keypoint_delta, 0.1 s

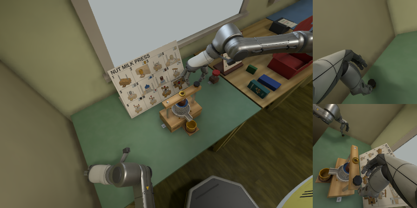R 139 553 503, 0 100 0, -100 0 -7, 43, tips 13 17 134, 26 76 136, 6 78 135, -11 44 71. L -298 722 134, -24 96 14, 97 24 2, 59, tips 12 -13 134, 26 -88 136, 7 -89 136, -11 -43 71. Base. Camera 789, -6 83 56, 100 7 0

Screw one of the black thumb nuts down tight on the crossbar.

R512500488495500500504499500t500499500i500494500m500495500r500500500 L500500500496499500505501500t500499500i500500500m500500500r500500500 B500500500
